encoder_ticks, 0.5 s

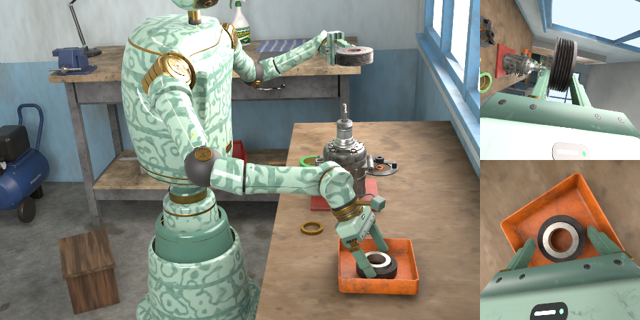R joints 55 51 -50 72 70 -68 -133, 631 -453 36, 48 -9 -87, -20 -98 0, 101. L joints 13 50 20 99 155 -81 49, 483 355 314, 48 -88 3, -2 3 100, 39. Torso joints 293. Base. Camera 680 -1615 797, -27 88 -40, 96 26 -7
2676,2626,1480,2862,2839,1273,534,101,2194,2622,2276,3180,3815,1129,2607,39,293,0,0,2048

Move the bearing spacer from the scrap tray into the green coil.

2684,2634,1483,2875,2851,1253,540,76,2194,2612,2280,3181,3821,1131,2601,28,293,0,0,2048
